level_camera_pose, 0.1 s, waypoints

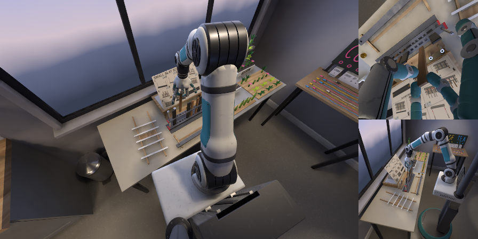R 20 641 623, 0 100 0, -55 0 84, 21, tips 0 -14 141, 89 -29 145, 16 13 144, -16 14 144, -89 -29 145. Base. Camera 1015, 0 83 55, 100 0 0
R505660406500600500445500584021t500500500i500500500m500500500r500500500l500500500 B500500500

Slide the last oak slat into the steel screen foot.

R505664404500600500446500584007i501500500m493499498r507499498 B501500500
